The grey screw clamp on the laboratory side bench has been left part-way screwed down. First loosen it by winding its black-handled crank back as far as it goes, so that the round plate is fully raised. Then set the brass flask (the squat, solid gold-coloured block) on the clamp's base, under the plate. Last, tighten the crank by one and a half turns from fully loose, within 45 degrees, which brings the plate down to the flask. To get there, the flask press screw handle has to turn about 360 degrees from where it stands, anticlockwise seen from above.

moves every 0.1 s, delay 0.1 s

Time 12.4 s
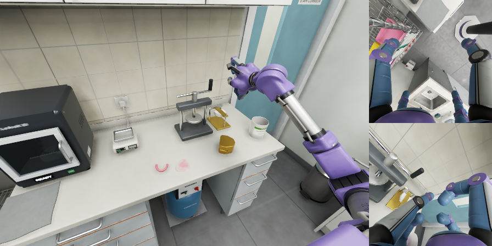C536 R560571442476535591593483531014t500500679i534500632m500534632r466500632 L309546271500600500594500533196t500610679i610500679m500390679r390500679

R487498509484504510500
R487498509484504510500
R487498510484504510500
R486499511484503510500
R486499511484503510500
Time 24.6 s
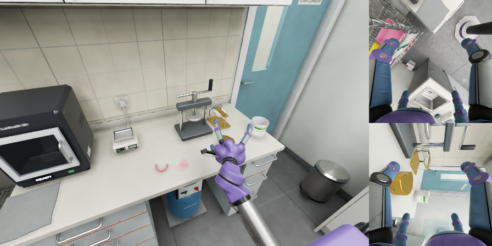C536 R557628393527513596570430490195t500391679i609500679m500609679r391500679 L309546271500600500594500533196t500610679i610500679m500390679r390500679

Rt500501500i499500500m500499500r501500500
R501505505t500515500i488500500m500488500r512500500
R504512513t500513500
R505518518t500510500i489500500m500489500r511500500
R505519520t500505499i490500499m500490499r510500499
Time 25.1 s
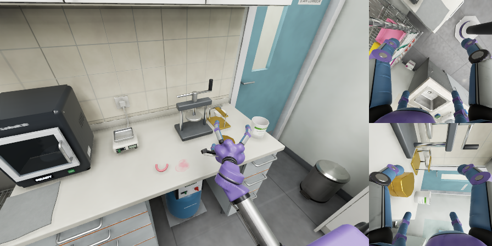C536 R558631397527513596570430490176t500403679i599500679m500599679r402500679 L309546271500600500594500533196t500610679i610500679m500390679r390500679

R505520520t500505500i496500500m500496500r504500500 L500500500
R506520520t500505500i496500500m500496500r504500500
R506520519500501500500t500497501i495500501m500495501r505500501
R505519519t500508502i478500501m500478501r522500501
R504517517t500502500i498500500m500498500r502500500
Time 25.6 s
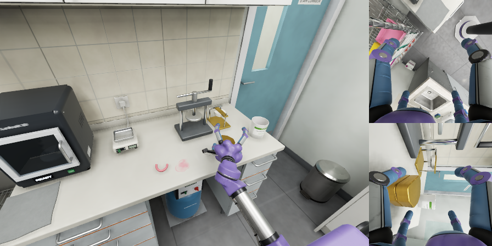C536 R561642407527512595570430489164t500406680i590500680m500590679r410500679 L309546271500600500594500533196t500610679i610500679m500390679r390500679

R504514514t500506500i495500500m500495500r505500500
R502509509t500499499i510500499m500510499r489500499
R501504504t500499499
Rr494500499
hold
